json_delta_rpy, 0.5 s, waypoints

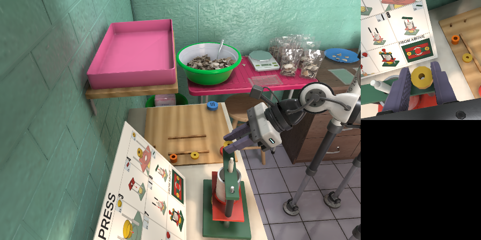R 716 49 219, 73 -23 -65, -30 -95 0, 28. Base. Camera 919 444 678, -15 -74 -65, -97 23 -5

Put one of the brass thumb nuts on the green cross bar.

{"arm": {"position": {"x": 0.3, "y": 0.0, "z": -11.2}, "grip": 0.18}, "base": {"forward": 0.2, "left": 0.2, "turn_left": 0.0}}
